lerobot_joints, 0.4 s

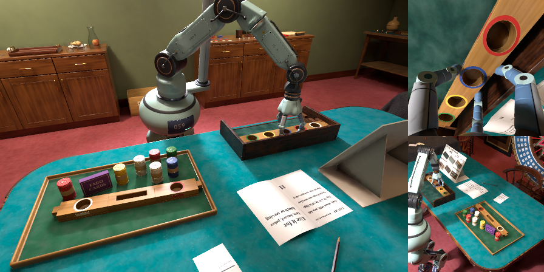R joints -36 38 90 -12 43 54, 432 321 58, 3 -2 -100, 98 -18 4, 67, tips 0 -38 147, 34 27 148, -35 27 148. Torso joints 218. Base. Camera 1025 -402 558, -76 41 -51, 48 88 -2
{"j1.pos": -35.8, "j2.pos": 38.1, "j3.pos": 90.0, "j4.pos": -11.6, "j5.pos": 43.3, "j6.pos": 53.8, "grip.pos": 47, "thumb_x.pos": 0.0, "thumb_y.pos": -37.5, "thumb_z.pos": 146.7, "index_x.pos": 34.4, "index_y.pos": 26.9, "index_z.pos": 148.0, "middle_x.pos": -34.9, "middle_y.pos": 26.8, "middle_z.pos": 148.0, "t1.pos": 217.7, "forward.pos": 0.0, "left.pos": 0.0, "turn_left.pos": 0.0}

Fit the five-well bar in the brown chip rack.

{"j1.pos": -35.8, "j2.pos": 38.1, "j3.pos": 90.0, "j4.pos": -11.6, "j5.pos": 43.4, "j6.pos": 53.9, "grip.pos": 56, "thumb_x.pos": 0.0, "thumb_y.pos": -47.2, "thumb_z.pos": 146.9, "index_x.pos": 41.3, "index_y.pos": 30.3, "index_z.pos": 148.0, "middle_x.pos": -41.8, "middle_y.pos": 30.0, "middle_z.pos": 148.0, "t1.pos": 217.7, "forward.pos": -0.2, "left.pos": -0.1, "turn_left.pos": 0.0}
